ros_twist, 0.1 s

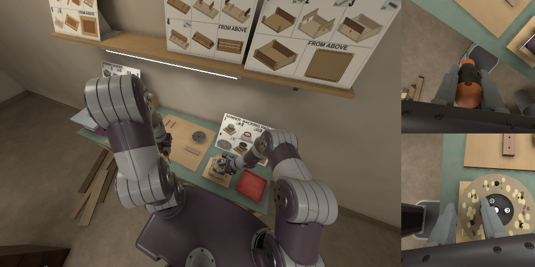R 366 61 179, -6 56 -82, 98 19 6, 39. L 251 346 374, 1 0 -100, 41 -91 0, 33. Base. Camera 10 33 979, 55 25 -80, 42 -91 0

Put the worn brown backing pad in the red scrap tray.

right_twist: {linear: {x: 0.000, y: -0.003, z: -0.008}, angular: {x: 0.00, y: 0.00, z: 0.00}}
right_gripper: {position: 0.039}
left_twist: {linear: {x: 0.000, y: 0.000, z: 0.000}, angular: {x: 0.00, y: 0.00, z: 0.00}}
left_gripper: {position: 0.000}
cmd_vel: {linear: {x: 0.000, y: 0.000}, angular: {z: 0.00}}
